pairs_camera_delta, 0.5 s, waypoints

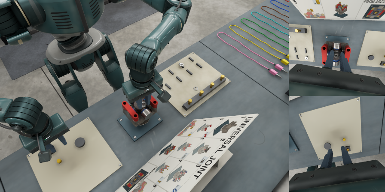R -276 156 613, -1 56 83, -78 52 -36, 27. L -3 23 638, 2 54 84, -87 43 -26, 19. Base. Camera 716, 1 -55 -83

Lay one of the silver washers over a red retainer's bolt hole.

R: position x=+0 y=+0 z=+0 | L: position x=-23 y=+31 z=-10 rotation rx=-0.4 ry=-4.3 rz=-6.5 grip=-5
